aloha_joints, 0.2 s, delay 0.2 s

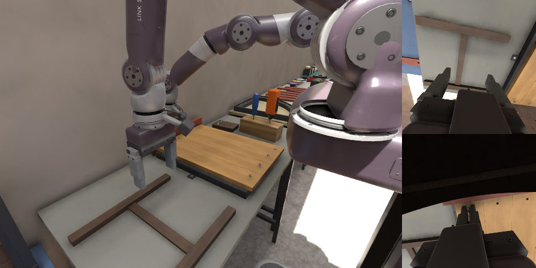R joints -26 78 3 48 -6 43 29, 595 51 72, 17 0 -99, 2 -100 1, 8. L joints 17 45 -4 128 1 10 -19, 376 286 134, 1 0 -100, -1 -100 0, 84. Torso joints 789. Base. Camera 59 528 406, 55 -72 -41, -80 -60 -1
[0.299, 0.793, -0.066, 2.238, 0.024, 0.168, -0.328, 0.89, -0.450, 1.364, 0.047, 0.834, -0.111, 0.747, 0.505, 0.08, 0.789, 0.000, 0.000, 0.000]

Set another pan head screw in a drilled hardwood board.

[0.299, 0.793, -0.066, 2.238, 0.024, 0.168, -0.327, 0.89, -0.456, 1.399, 0.036, 0.800, -0.112, 0.762, 0.511, 0.19, 0.789, 0.000, 0.000, 0.000]
